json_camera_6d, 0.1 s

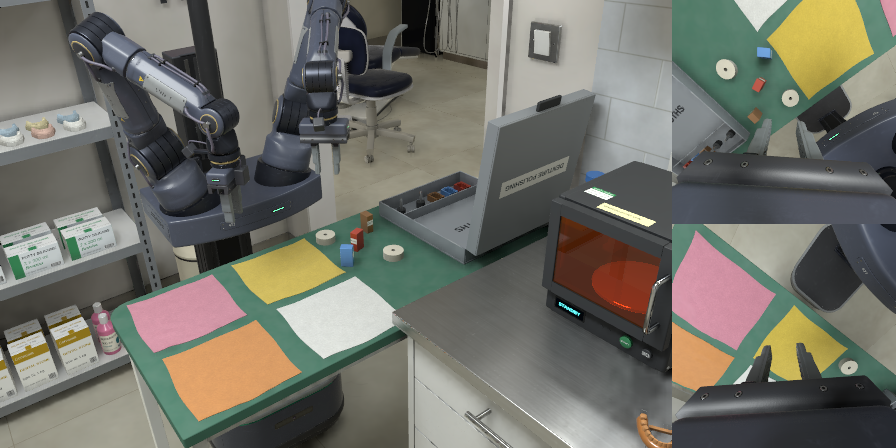R -231 -26 1398, 6 87 48, 26 -48 84, 35. L -21 -134 1492, 6 87 49, -98 -3 18, 35. Base. Camera 804, -6 -87 -48
{"right": {"position": [-0.231, -0.026, 1.398], "rotation": [-0.964, -0.074, 0.255, 0.259, -0.483, 0.837], "gripper": 0.035}, "left": {"position": [-0.021, -0.134, 1.492], "rotation": [-0.175, 0.491, -0.853, -0.983, -0.031, 0.183], "gripper": 0.035}, "base": [0.000, 0.000, 0.000]}

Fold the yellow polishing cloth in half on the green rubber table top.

{"right": {"position": [-0.231, -0.018, 1.412], "rotation": [-0.994, 0.006, 0.113, 0.096, -0.489, 0.867], "gripper": 0.035}, "left": {"position": [-0.036, -0.116, 1.499], "rotation": [-0.335, 0.473, -0.815, -0.940, -0.112, 0.322], "gripper": 0.035}, "base": [0.000, 0.000, 0.000]}
